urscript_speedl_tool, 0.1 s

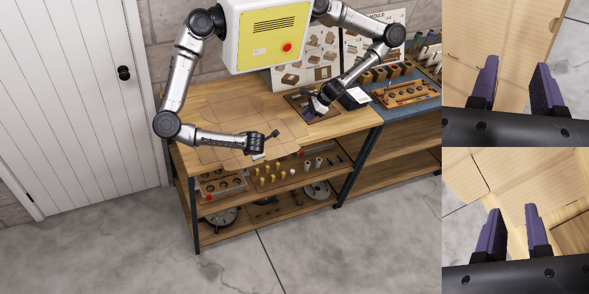R 405 1044 1122, -50 87 -2, -5 0 100, 24. L 155 1064 927, 11 84 53, 38 46 -81, 38. Base. Camera 1153, 1 75 66, 100 -1 0

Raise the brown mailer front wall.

speedl(in_tool([0.000, 0.000, 0.000, 0.00, 0.00, 0.00]), a=5) # right
rq_move(191) # right
speedl(in_tool([-0.077, 0.137, -0.044, 0.96, -0.41, 0.22]), a=5) # left
rq_move(153) # left
set_base([0.000, 0.000, 0.00])
